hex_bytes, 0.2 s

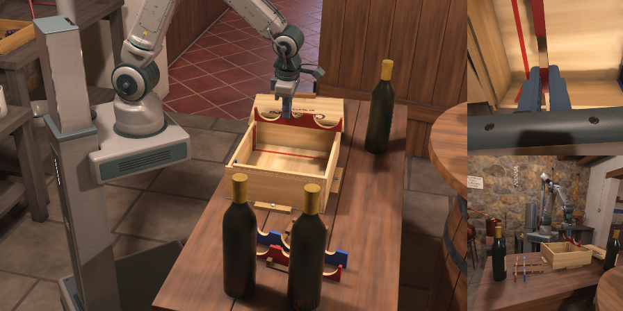R 151 721 1481, 4 99 14, -29 14 -95, 8. Base. Camera 913, 0 50 86, 100 0 0

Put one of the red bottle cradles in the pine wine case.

76D60B8B383A7FC7D0FFF800800800
